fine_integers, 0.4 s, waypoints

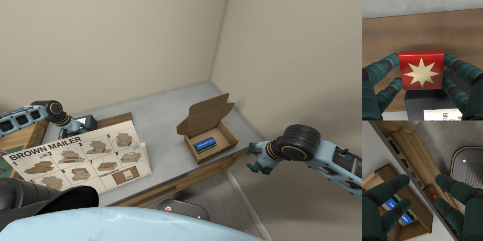R 358 -237 952, 17 0 -99, -99 0 -17, 31, tips 18 -24 131, 19 24 131, -19 24 131, -19 -24 131. L 351 606 864, 0 0 -100, -46 89 -1, 50, tips 18 31 131, 19 -34 131, -19 -33 131, -19 33 131. Base. Camera 126 16 1435, 61 12 -79, 20 -98 0
35841,-23714,95226,-21336,21307,-1881,3138,1847,-2377,13101,1857,2380,13116,-1857,2438,13110,-1857,-2376,13100,35078,60624,86362,-7490,30485,-76,4956,1835,3132,13075,1857,-3445,13093,-1857,-3321,13090,-1857,3266,13120,0,0,0

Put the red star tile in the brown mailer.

35875,-23744,95210,-21321,21296,-1864,3124,1848,-2393,13104,1857,2436,13057,-1857,2425,13158,-1857,-2385,13168,40164,52211,90435,-7814,30476,-66,3474,1835,2110,12889,1857,-1615,12713,-1857,-1585,12710,-1857,1617,12820,16,3,-5
